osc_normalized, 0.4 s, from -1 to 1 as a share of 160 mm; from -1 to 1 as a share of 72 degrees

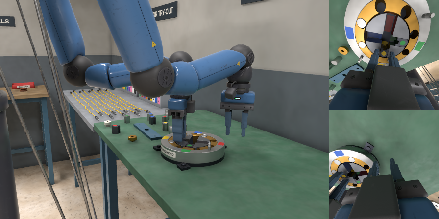R 533 -164 934, 0 0 -100, 64 -77 0, 35. L 395 -60 915, 0 0 -100, -78 -63 0, 32. Base. Camera -86 -719 1188, 53 82 -23, 84 -54 0

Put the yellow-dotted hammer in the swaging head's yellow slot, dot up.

[0.000, 0.000, 0.000, 0.000, 0.000, 0.000, 0.26, 0.032, -0.033, 0.016, 0.000, 0.000, 0.000, 1.00, 0.000, 0.000, 0.000]
